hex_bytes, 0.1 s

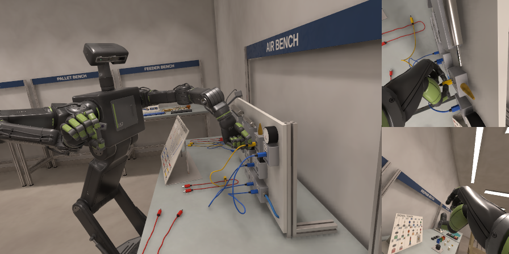R -234 137 524, 72 31 -62, 12 -94 -32, 14, tips 18 26 106, 17 68 108, 6 43 74, -10 40 66, -22 39 60. L 183 291 756, 51 47 -72, 0 -84 -55, 2, tips 15 -33 108, 19 -55 109, 7 -45 62, -10 -43 56, -22 -42 50. Base. Camera 554, -3 25 97, 99 11 0

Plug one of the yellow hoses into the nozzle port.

7FE8007FC800800800D94800800800800800800800800800800800800800800800809803803800800800FFF800800800800800800800800800800800800800800800800800800
